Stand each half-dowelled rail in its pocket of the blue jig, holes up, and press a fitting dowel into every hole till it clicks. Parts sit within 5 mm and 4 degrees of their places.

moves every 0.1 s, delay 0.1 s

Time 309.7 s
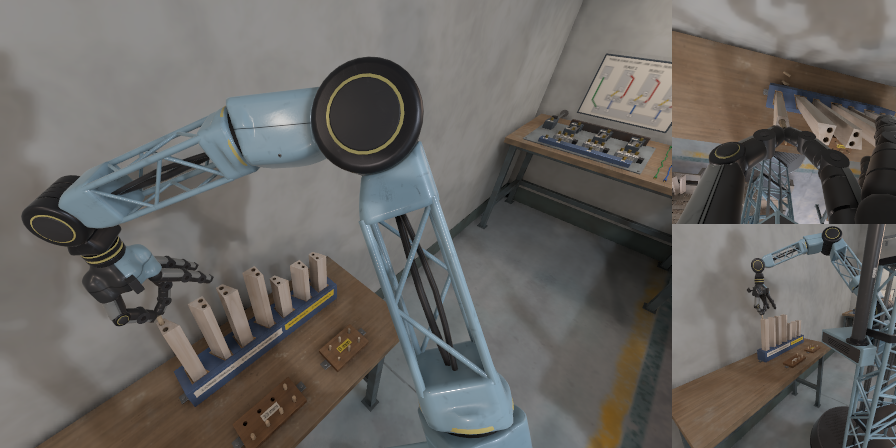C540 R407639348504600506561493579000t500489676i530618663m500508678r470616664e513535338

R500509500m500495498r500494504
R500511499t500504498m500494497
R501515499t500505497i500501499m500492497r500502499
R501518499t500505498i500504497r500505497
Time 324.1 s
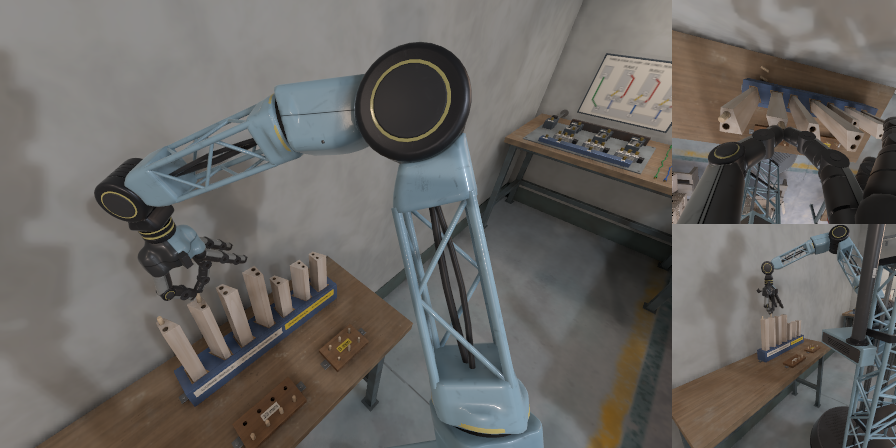C540 R422640363504600506560493580000t500487676i530624657m500507678r470620661e526532339

R500516500t500505498i500493506m500491498r500499501e497505505
R500517500i500494504r500502499e497505505
Ri500497502r500505496e497505505
Ri500499501
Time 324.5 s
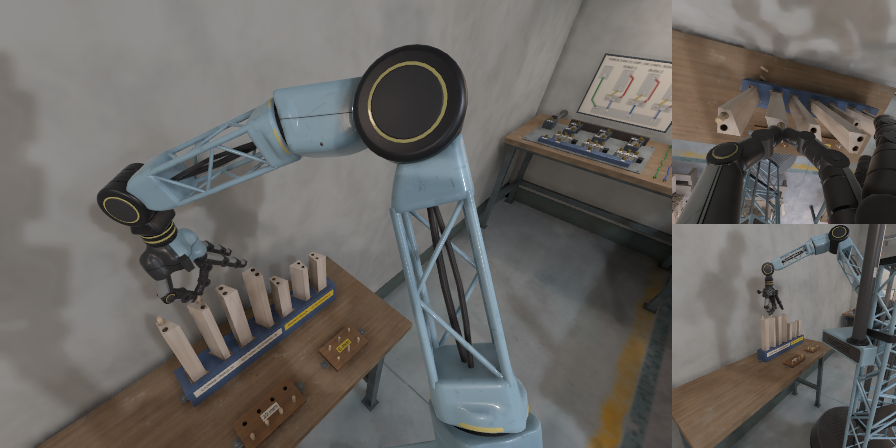C540 R422643363504600506560492580000t500487676i530616664m500506677r470617664e525533340

Ri500501499m500492498r500503497
Rt500506498
R500504501
R500496500t500505498i500501500m500493498r500504496
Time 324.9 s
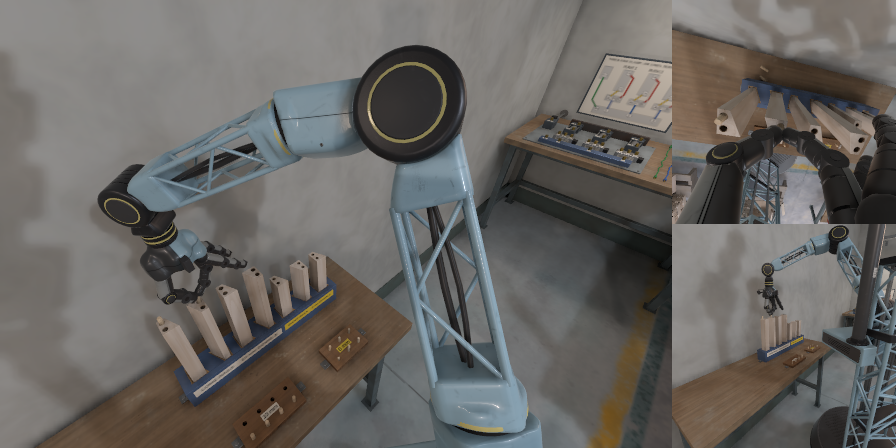C540 R422642363504600506560492580000t500487676i530616664m500506677r470616665e525533340

R503492497500499500500t500502499i500500501m500497499r500503498
R509492490t500499500i500501500m500502500
R520499479500498500500t500496500i500503497m500507500r500506495e515486486
R530509467500496500500t500493500i500506495m500510500r500506495e521482480
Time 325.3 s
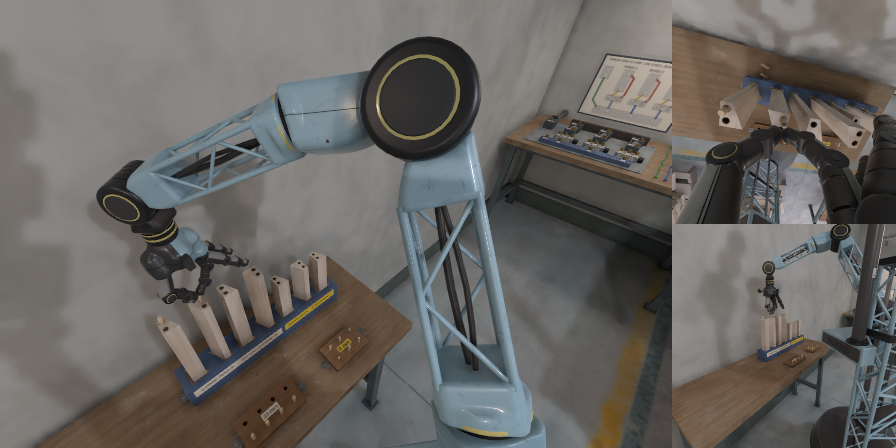C540 R426640359504600506559492581000t500485676i530617663m500508677r470618663e529529335

R536523460501495500500t500493500i500506495m500510501r500506495e521483479
R537536459501494500500t500495500i500505496r500504496e516487483
R535550465500493500500e508495494
R534557471499492500500i500501499m500502500r500502498e501502504
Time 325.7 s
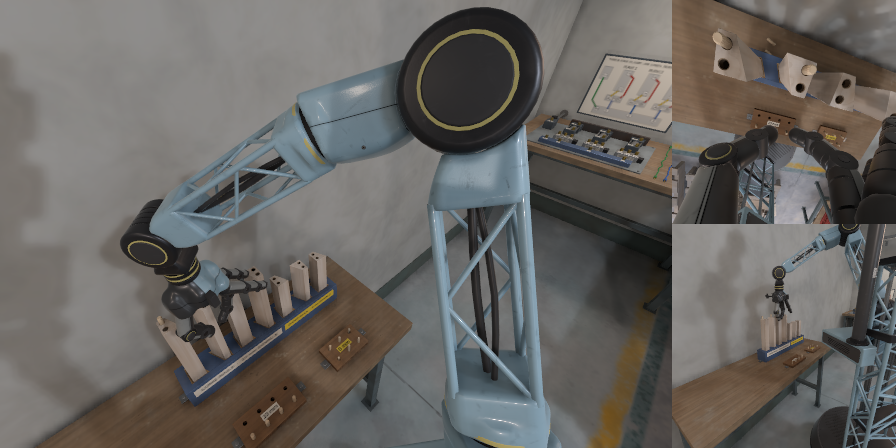C540 R439651345504600508553491584014t500479676i530624658m500517678r470622659e535524329

R533561477499492500500r500505496e496508511
R532563480499492500500r500505496e490512516
R531565482499491500500e484515519
R530565483499491500500e478517520
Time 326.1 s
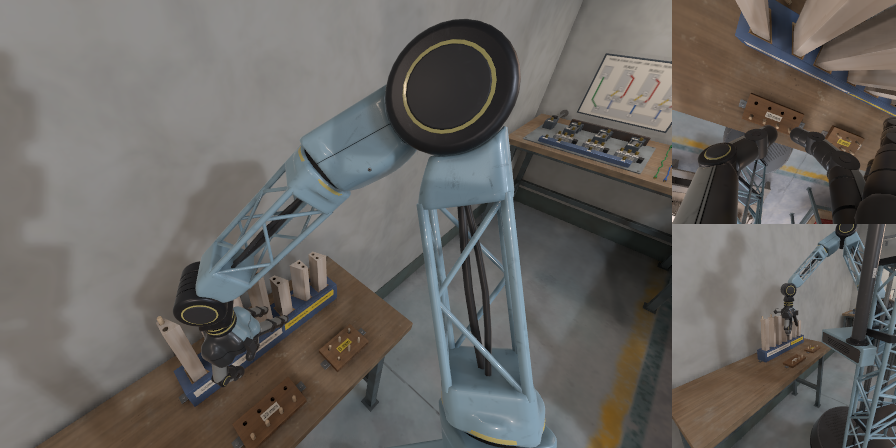C540 R452677336503600507543492590016t500479676i530624657m500518678r470625657e533527333

R530564483500491500500e473520519
R528561483500492500500e468522518
R524549487500494500500e471519513
R517534492500496500500e478514509
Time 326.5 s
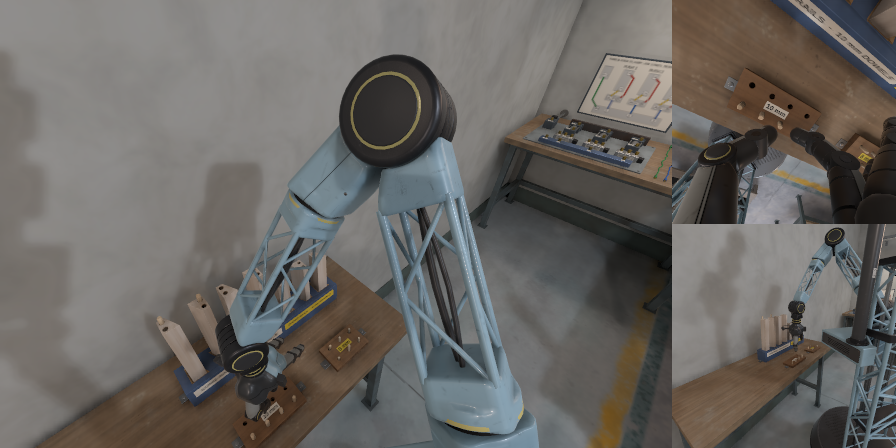C540 R465705328503600507531493595016t500479676i530624657m500518678r470623658e520537343

R510518497
R505508499
R502503500
R501502500
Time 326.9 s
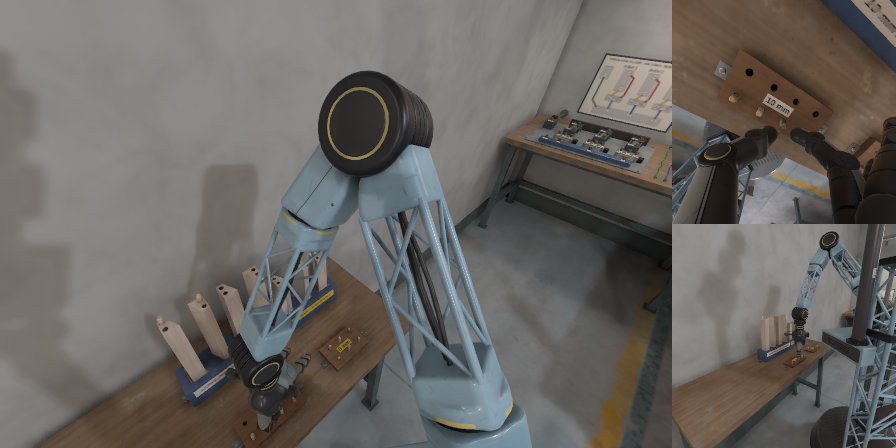C540 R468710328503600507529493595016t500479676i530624657m500518678r470623658e516539344

hold
hold
hold
R500506500
R500512500
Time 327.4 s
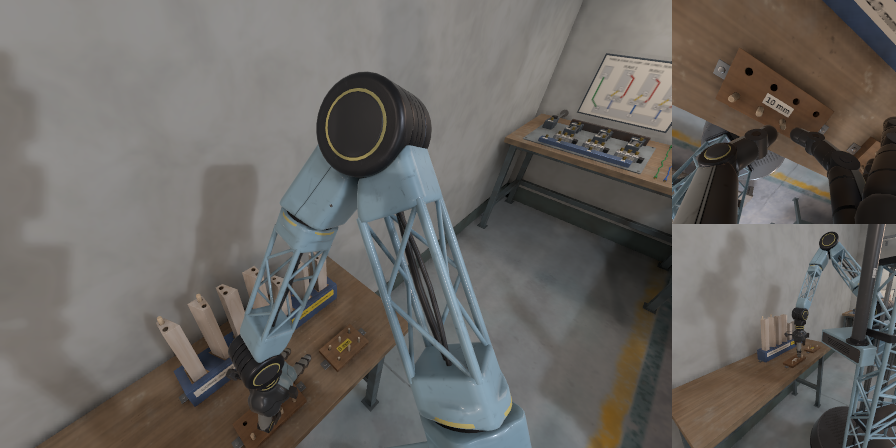C540 R468711328502600507529493595016t500479676i530624657m500518678r470623658e515540344

R500515500
R500513500501500501500t500502500m500498500
R500509500t500506500m500495500
R500505500
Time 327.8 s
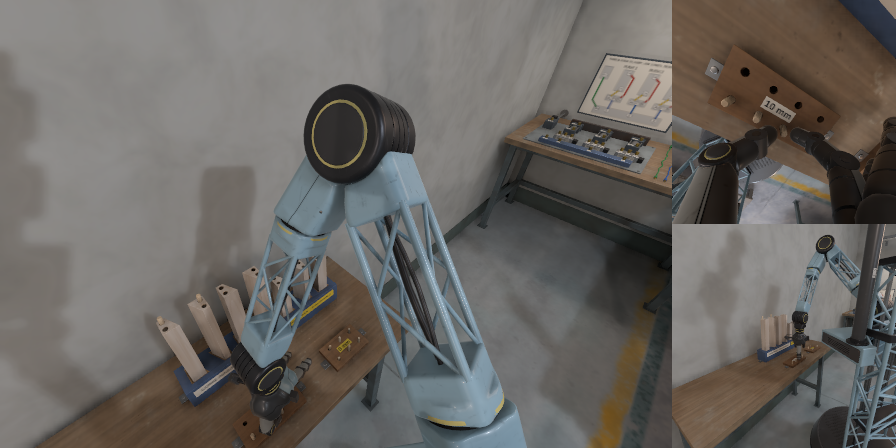C540 R468716328502600508529492595013t500480676i530624657m500517678r470623658e511544346

Rt500505500m500495500
Rt500506500m500495500
Rt500502499m500497499r500501499
Rt500503499i500495504m500495498r500498502
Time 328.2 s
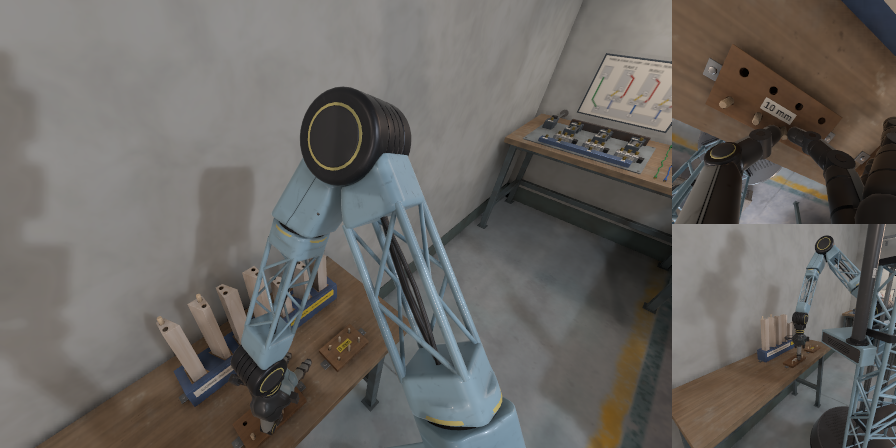C540 R468717328502600508529492595006t500485677i530624657m500514679r470623658e510544346

Rt500502498i500493506m500495497r500496503
Ri500493506r500496504
Ri500492506r500497503
R500498500
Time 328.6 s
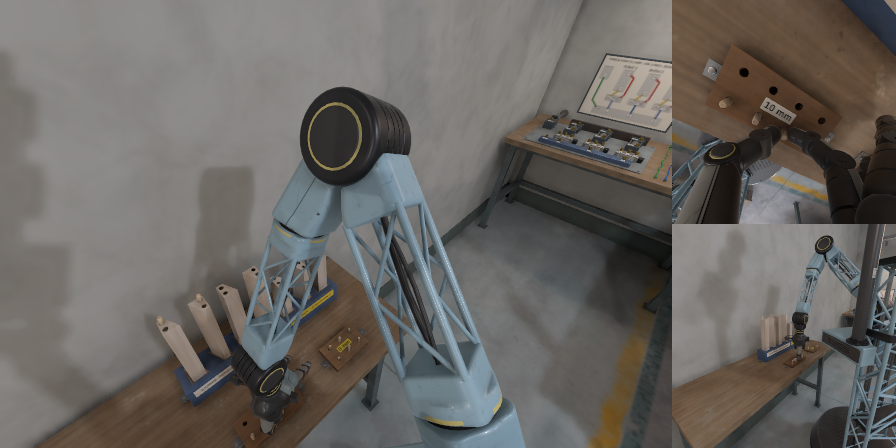C540 R468717328502600508529492595006t500484676i530618663m500514678r470618663e510544346

R500496500
R500492500i500497502m500496499r500499501
R500487501
R499476502500501500500e520484491
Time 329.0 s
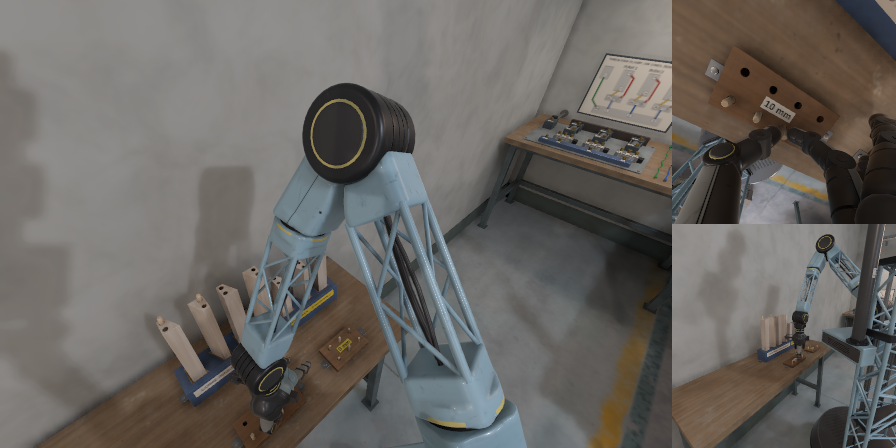C540 R468715328502600508529492595006t500484676i530612666m500514678r470616665e511543345

R496465503e529478487
R489452509499503500500e536474483
R481443515499505500500e539474481
R476437520499507500500e539477481
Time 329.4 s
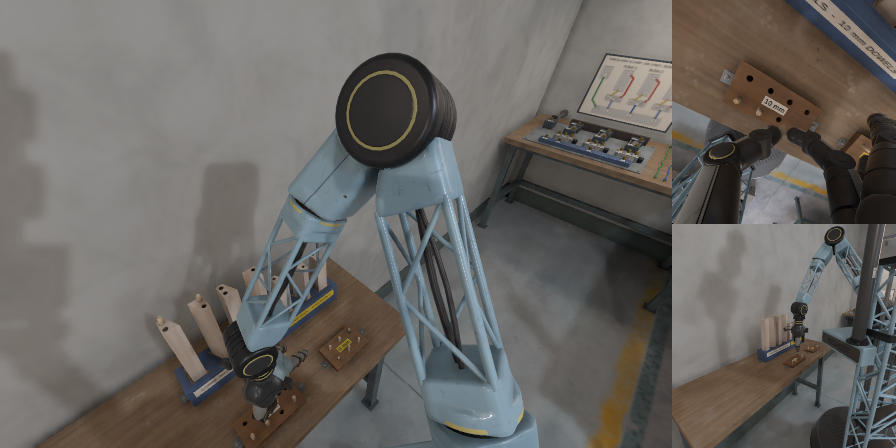C540 R464696331502600508533492594006t500484676i530612667m500514678r470616664e526531338

R474435521499508499500e533481481
R473434522499508499500e527485482
R472434523499508500500e521487484
R472435525500508500500e515490486
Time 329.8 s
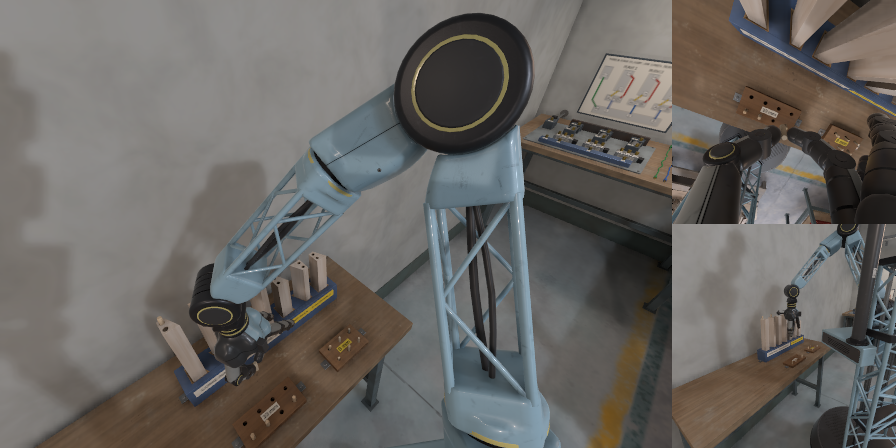C540 R455672339503600507542492590006t500484676i530612667m500514678r470616664e536525331

R471436527500508500500e508493490
R470440532499508500500e502499498
R470445539499508500500e496504506
R470456548500507499500e490511517
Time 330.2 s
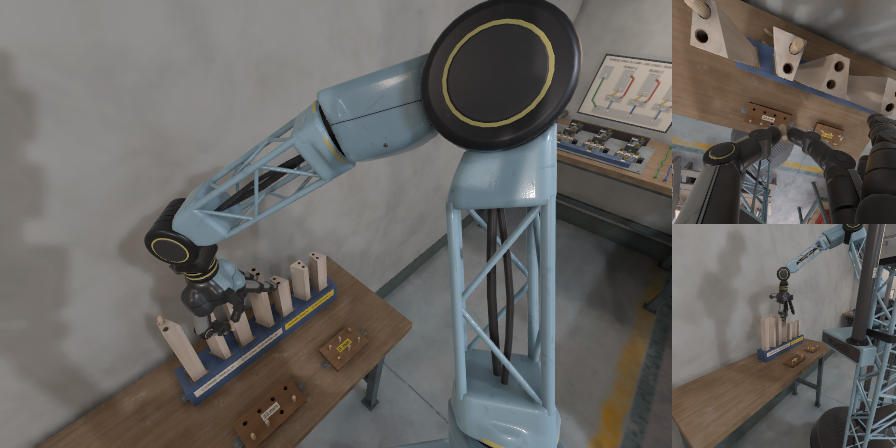C540 R441644352503600506553493584006t500484676i530612667m500514678r470616664e539523327

R471467552500506499500e485517525
R476481547500505500500e485518525
R484491537500504500500e487515520
R493501520e492509512
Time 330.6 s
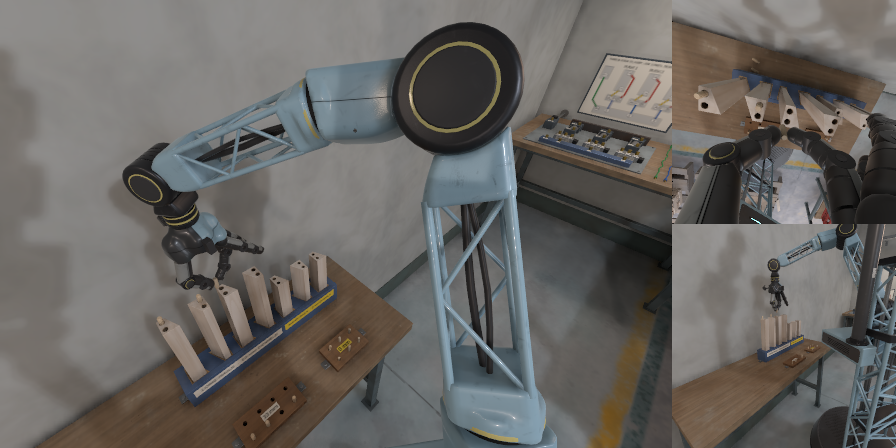C540 R432634370505600505559493580006t500484676i530612667m500514678r470616664e534529336

R500508508501501500500e497504505
R503509501
R502505500
R501502500
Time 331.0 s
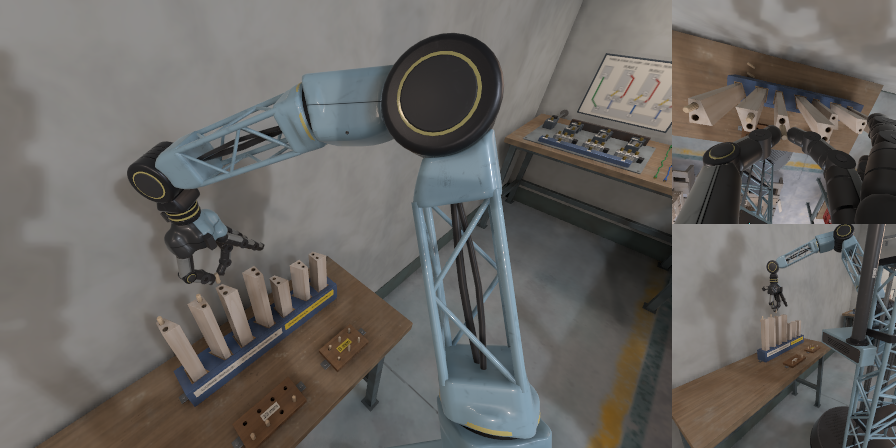C540 R432637372505600506560493580006t500484676i530612667m500514678r470616664e533530338

R501502499
hold
hold
hold
R499506501501500499500
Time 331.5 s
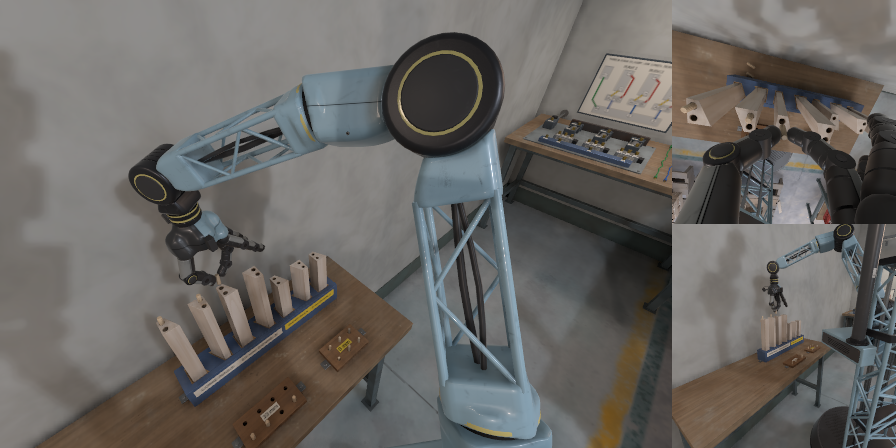C540 R432638372505600506560492580006t500484676i530612667m500514678r470616664e533530338

R498512501
R498513500501500499500
R501508499
R502503499
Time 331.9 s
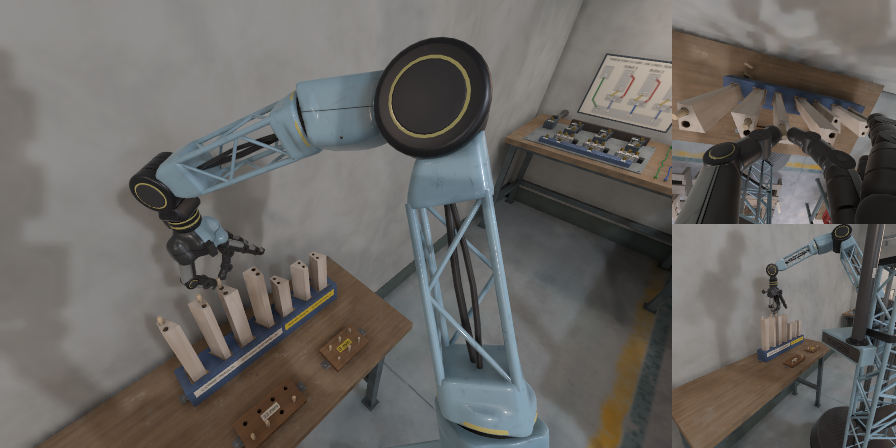C540 R432642372506600507560491580006t500484676i530612667m500514678r470616664e531531339

R501502500
hold
hold
hold
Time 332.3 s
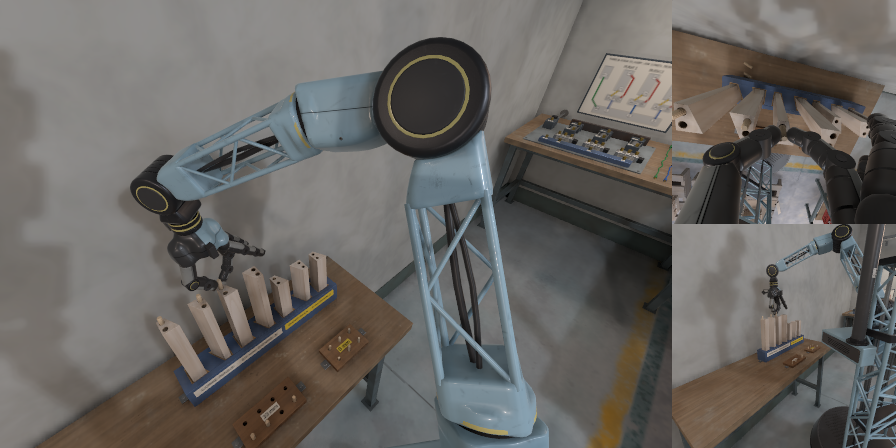C540 R432643372506600507560491580006t500484676i530612667m500514678r470616664e531531339

R500501500t500505499i500498501m500492497r500499500
R499503500t500508497i500493504m500487494r500497502
R499504500i500492505r500495503
R499505500t500506498i500495503m500491496r500495504
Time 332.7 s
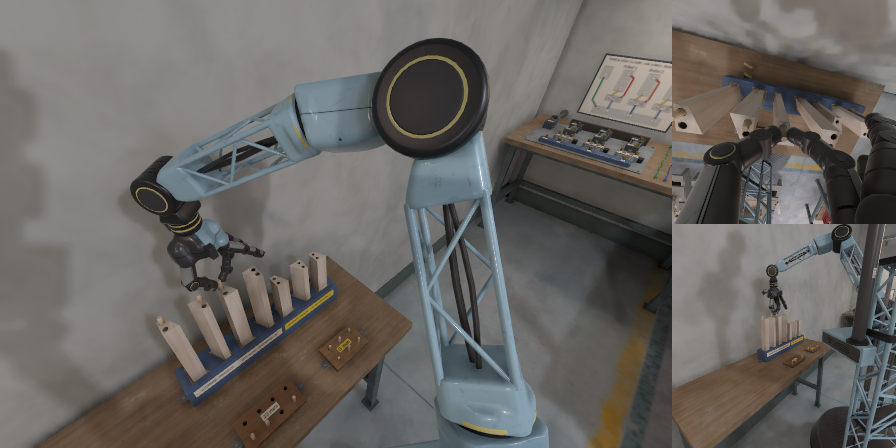C540 R432643372506600507560491580004t500485675i530606670m500512677r470614666e531531339

R500503500t500502499i500502499m500497499r500499501
R500500500t500499500i500506497m500501501r500503498
Rt500498500m500502501
hold
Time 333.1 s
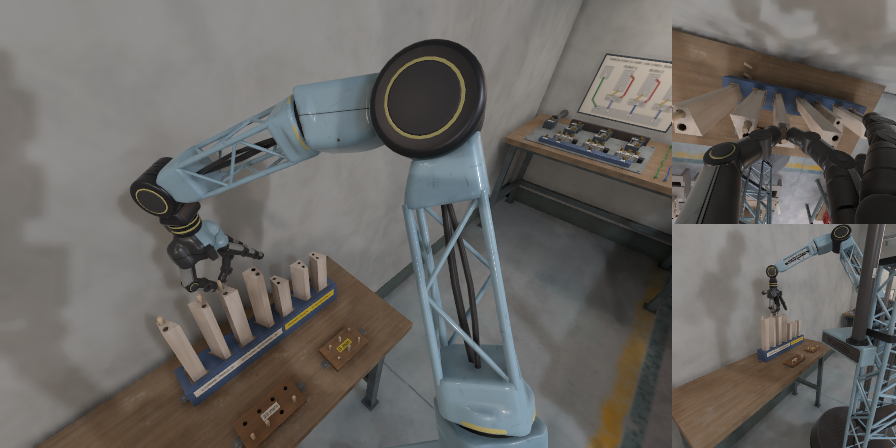C540 R432644372506600507560491580006t500484675i530609669m500513678r470613667e531532339

Rt500498500m500502500
Rt500497500m500503500
Rt500497500m500504500
R501498500t500497500i500504497r500503497
R502493500499500500500i500509493r500506495e505499501
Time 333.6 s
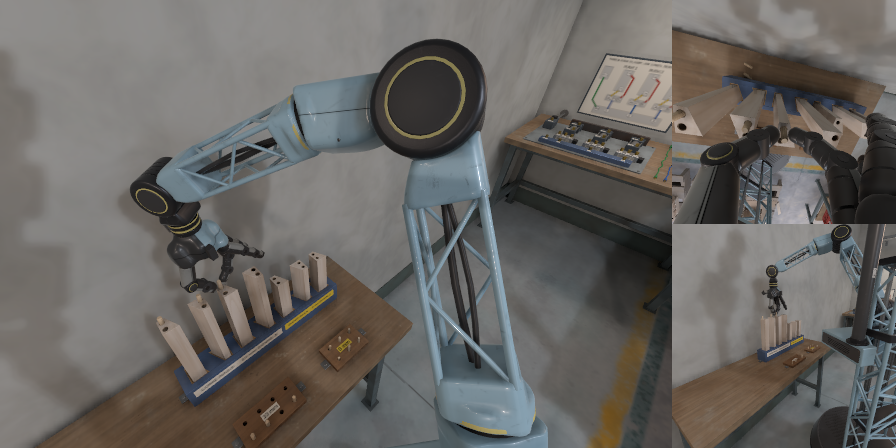C540 R432644372506600507560491580012t500482676i530611668m500516678r470615665e531532339

R503488499499500501500t500503500i500514489m500497500r500509492e507498499
R503486499499500501500t500504500m500495500
R502488498r500505496
R501493499t500504500m500495500
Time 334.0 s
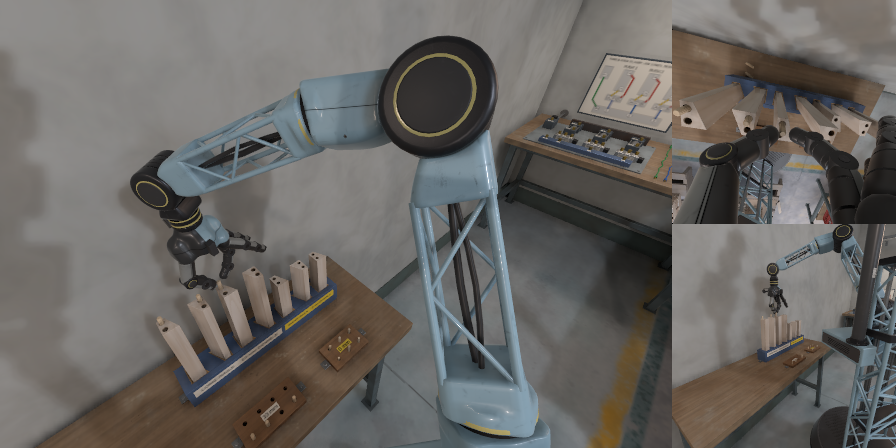C540 R432639372505600506560492580009t500483676i530624658m500515678r470623658e533530338

Rt500504500m500495500
R500501500t500504500m500495500
R500502500t500504500m500495500
R500505500t500504500
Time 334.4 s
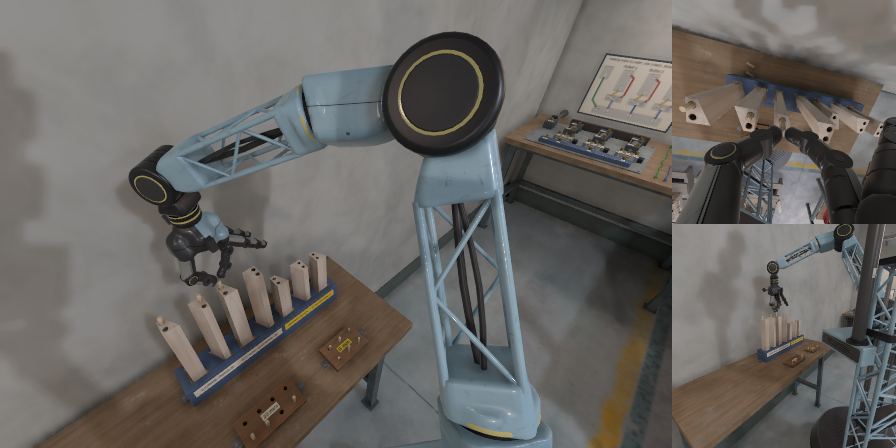C540 R433638372505600506560492580001t500486676i530625657m500510678r470625657e533530337

R500508500t500501500m500498499
R499510501t500509496i500498502m500484493r500498502
R498511502i500492507m500485493r500492507
R499514502t500505498i500493506m500492497r500493506
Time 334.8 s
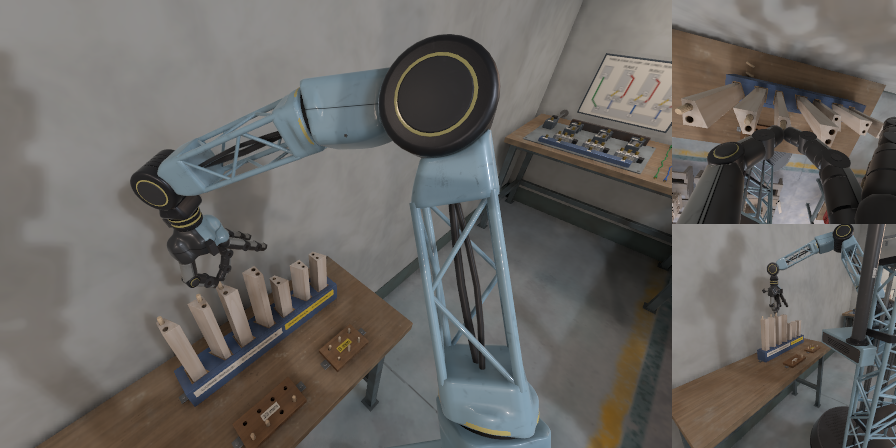C540 R432641372505600506560492580000t500489675i530624658m500507677r470624658e532531339

R500515501t500504499i500496503r500496503
R501514501t500503499
hold
Ri500505496r500505496
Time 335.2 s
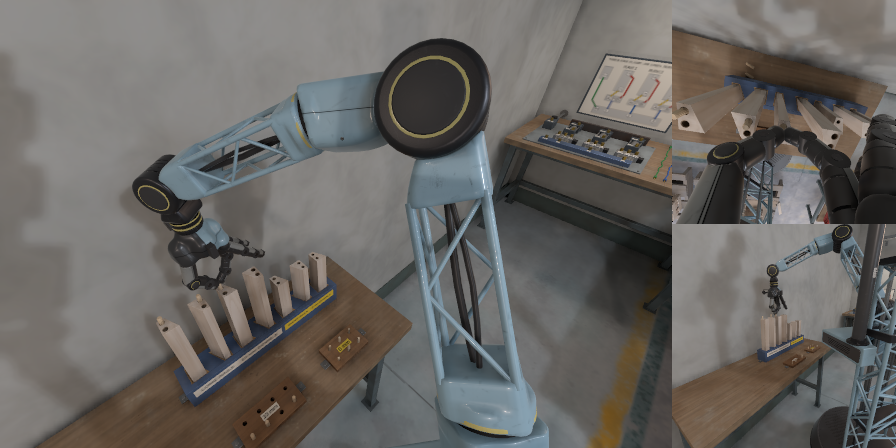C540 R432643372505600506560492580000t500489675i530615665m500508677r470615665e531531339

hold
R501506501
R501498501e503501502
R503492498t500502500i500501499m500495499r500501499
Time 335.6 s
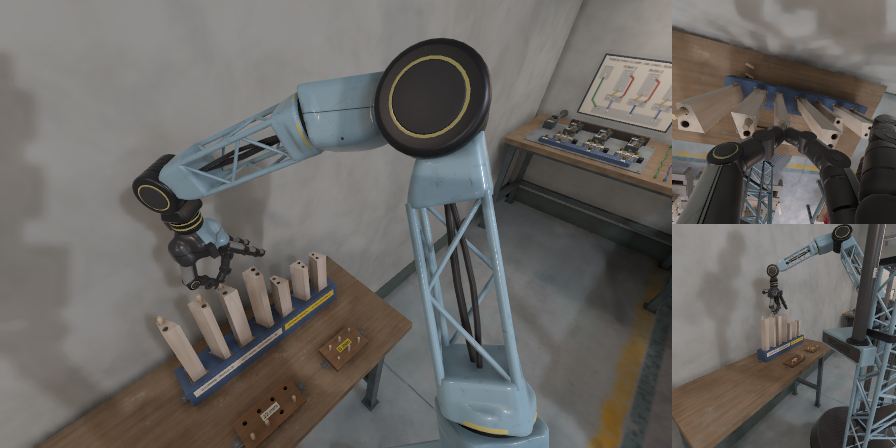C540 R432642372505600506560492580000t500489675i530618663m500508677r470618663e532531339

R508491493t500501500i500499501m500500499r500499501
R517494485500501500500t500496500i500502498m500506500r500502498
R528504476500502501500t500492500i500505495m500509500r500505496
R535517471500503501500t500490501m500509501e521482477
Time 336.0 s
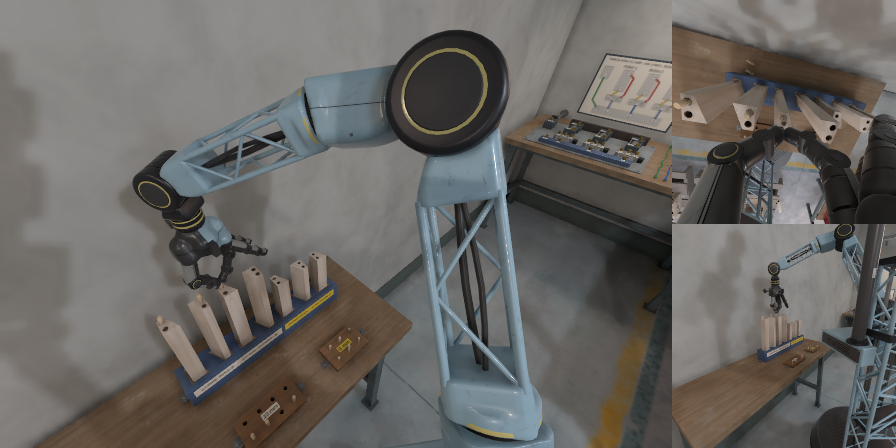C540 R435640370505600506560492579000t500488675i530617664m500509677r470617664e535528336

R537532470500503500500t500493501i500508493m500507501e516488483
R534546473i500509492r500505496e508495493
R531556474t500498500m500502500e501501502
R529561475i500505496r500503497e495506509
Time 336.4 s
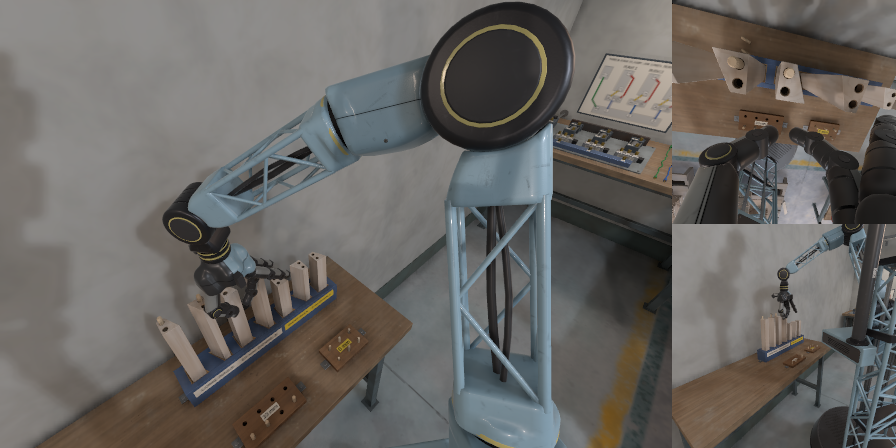C540 R451655357505600506563492577014t500480676i530621660m500518678r470622659e541523329

R528564475i500504496e489509514
R527564475500499500500i500502498e484512516
R527563474500498500500e479513516
R528563474500498500500e473516516
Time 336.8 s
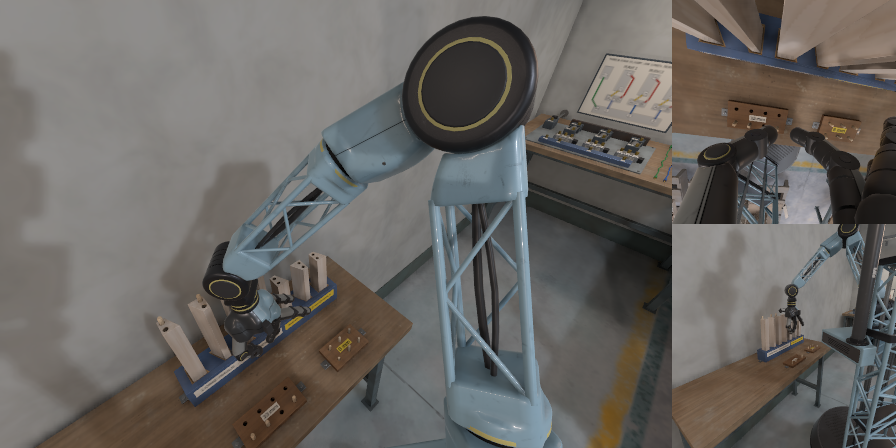C540 R462681347505600506562492578016t500479676i530625657m500518678r470624657e535528336

R528561473500498500500e467517515
R525554476500498500500e465517512
R519540482e470514508
R512525490e479509504
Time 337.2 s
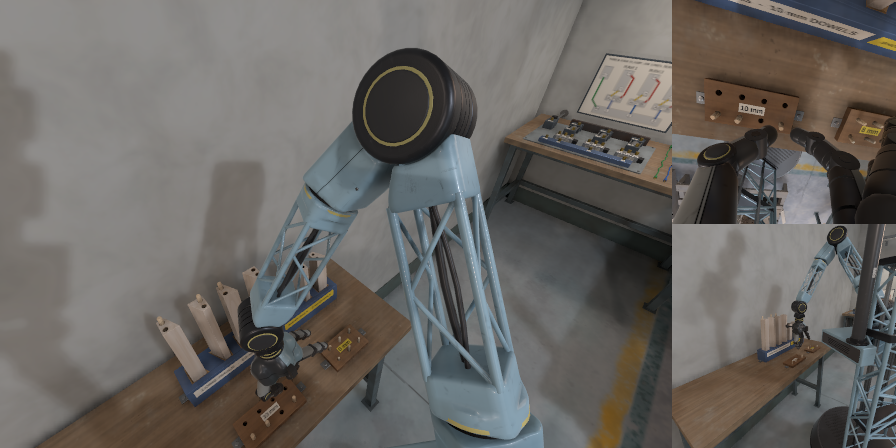C540 R473705337505600505560493580016t500479676i530625657m500518678r470624657e522535341

R507512496e489504501
R503505499e495502500
R501502500e498501500
Re498501500
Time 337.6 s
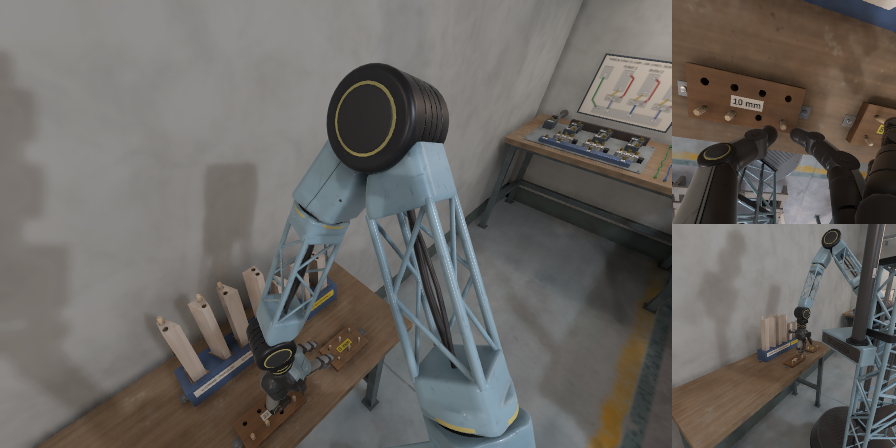C540 R475710335505600506560493580016t500479676i530625657m500518678r470625657e519536342

hold
R500500500
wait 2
R501506500
R502512500
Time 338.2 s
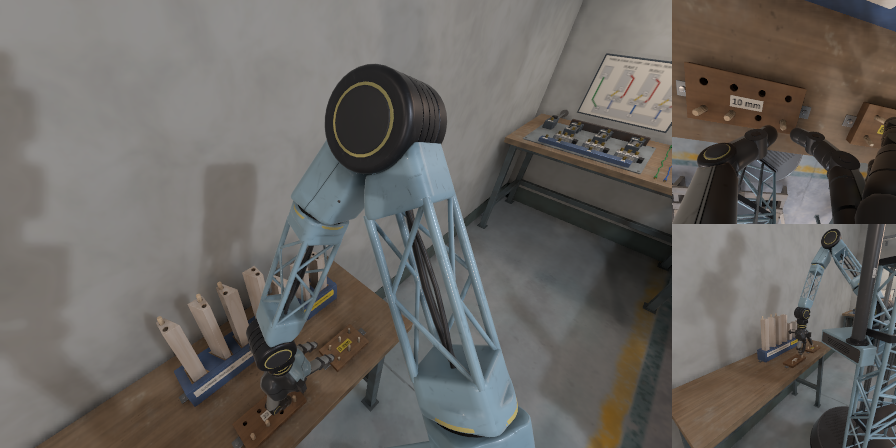C540 R475710335505600506560493580016t500479676i530625657m500518678r470625657e519537342

R501515500
R500513500t500501500m500498500
R500509500t500504500m500495500
R500505500e496504503
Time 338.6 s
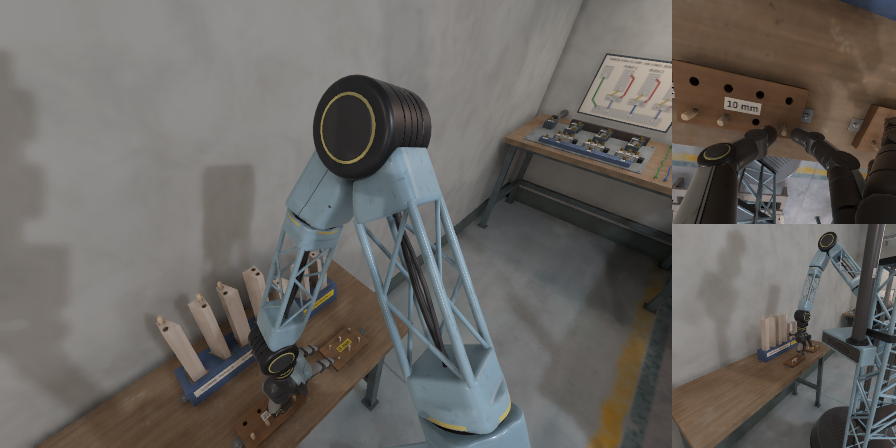C540 R475716335505600505560493580015t500479676i530625657m500518678r470625657e514541344

Rt500504500m500495500e499501501
Rt500504500m500495500
Rt500504500m500495500
Rt500502499i500498502m500496498r500498501
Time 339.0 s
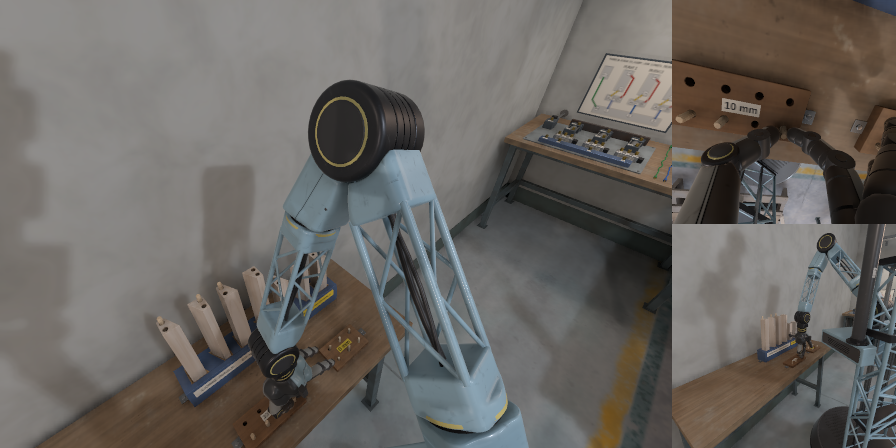C540 R475717335505600506560493580007t500483676i530625657m500513679r470625657e513541345

Ri500494505m500495497r500494505
Ri500493506r500493506
Ri500493505m500496498
R500499500i500493505r500493505
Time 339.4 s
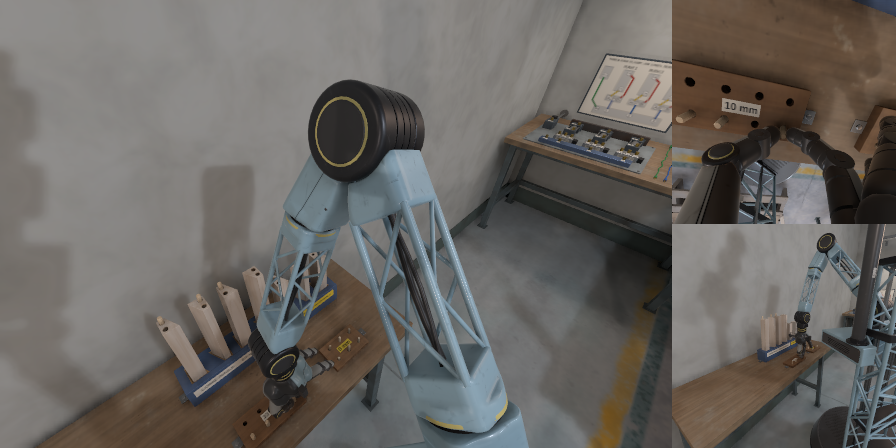C540 R475717335505600506560493580006t500483676i530619661m500512678r470619661e513541345

R500496500i500494505m500497499r500493505
R500492500i500495504
R500486500
R499477502i500499500r500498501
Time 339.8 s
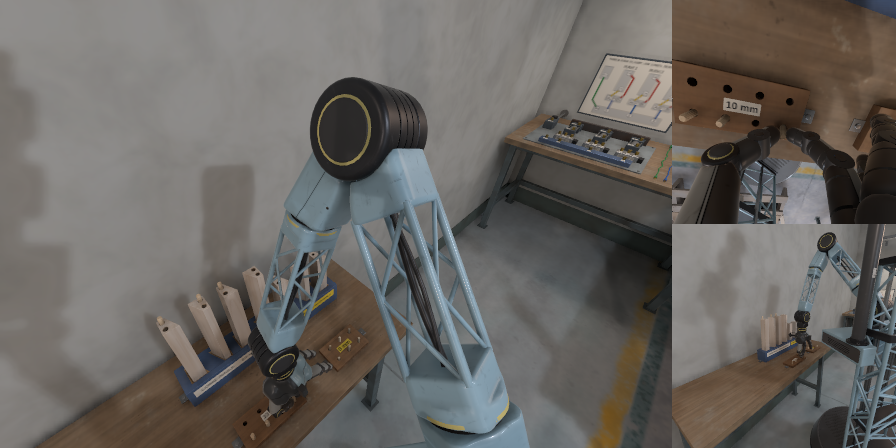C540 R475715335505600506560493580006t500483676i530614666m500513678r470613666e514540344

R497467505i500499500e529480487
R492457513e538479486
R486451521e542480487
R481445529e541482487
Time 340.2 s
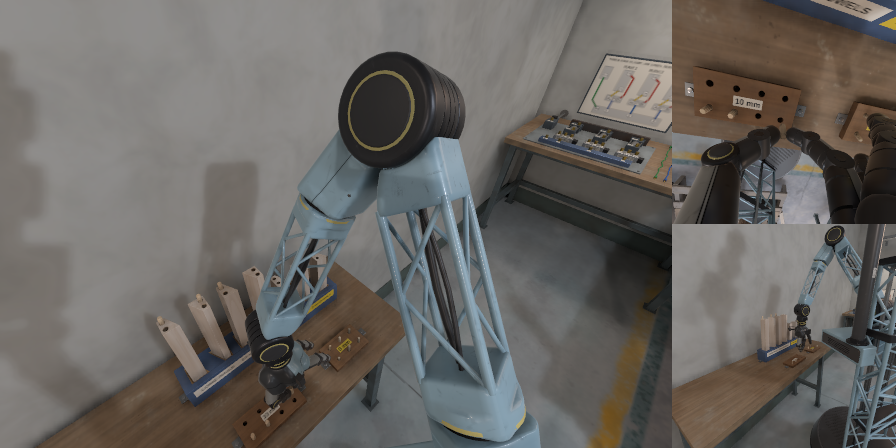C540 R473700338505600506560492579006t500483676i530611667m500513678r470610667e529530337

R478441532e537485487
R477438535e531487487
R476438535e524490488
R476438536e518493491
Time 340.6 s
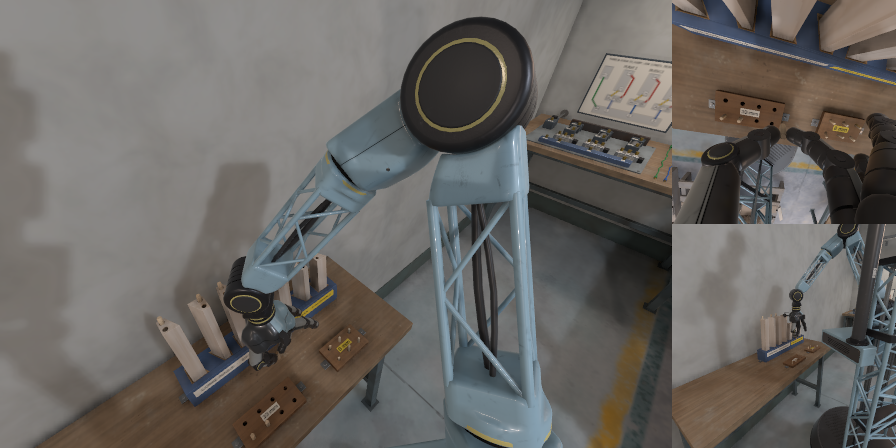C540 R465676351505600506560492580006t500483676i530611667m500513678r470610667e542524331

R476438536e513495494
R476439537e508498498
R476441538e503501502
R477448542e499506510
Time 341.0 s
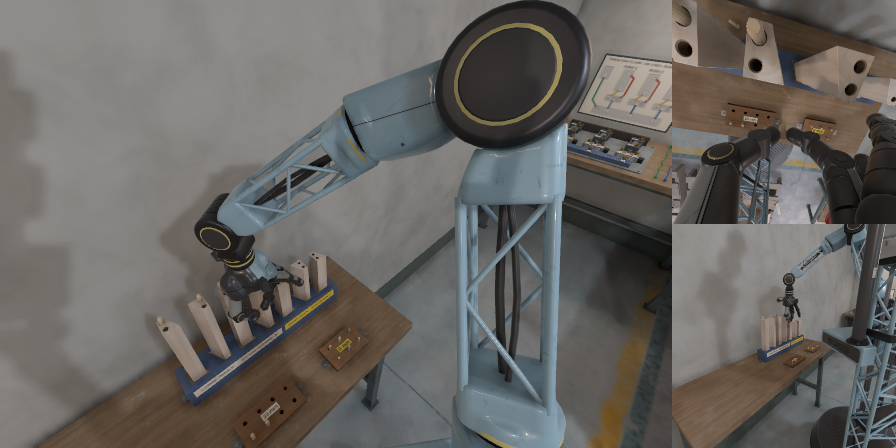C540 R455651365505600506560492580006t500483676i530611667m500513678r470610667e545523329

R481458547e496510517
R486473546e495513521
R491485540e495514520
R497498525
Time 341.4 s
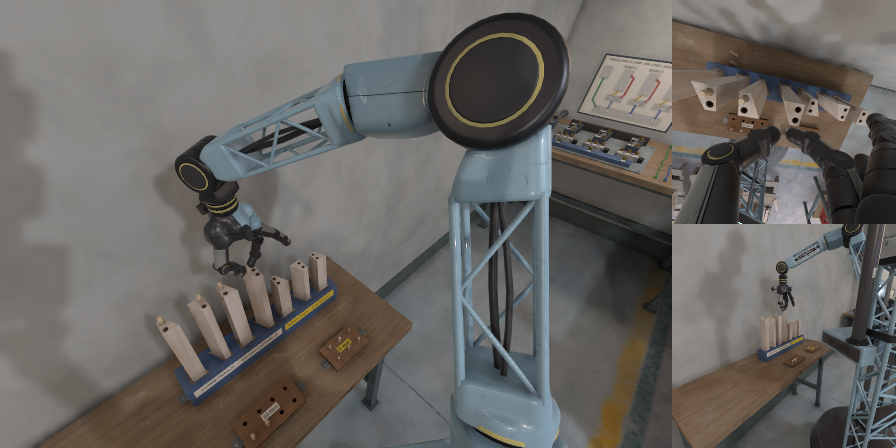C540 R448635383505600505560493580006t500483676i530611667m500513678r470611667e544528336

R501507511
R503509502
R502506499
R502503500
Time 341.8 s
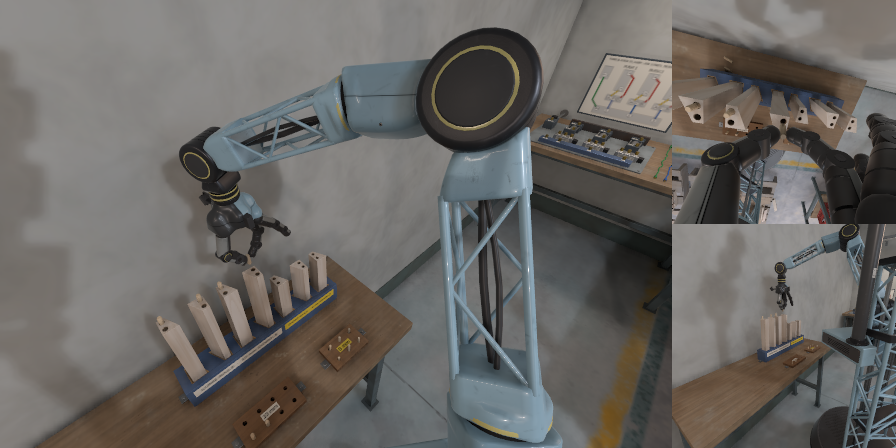C540 R448637387505600506560493580006t500483676i530611667m500513678r470611667e543529338

hold
R501501500
hold
hold
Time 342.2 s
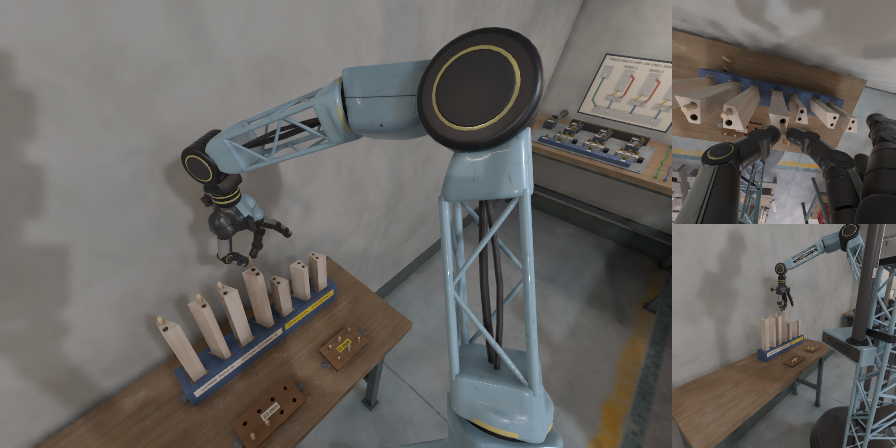C540 R449638387505600506560492580006t500483676i530611667m500513678r470611667e544529338

hold
R500503501498500500500
R500506502496500500500
R500508503
R500507502498500500500
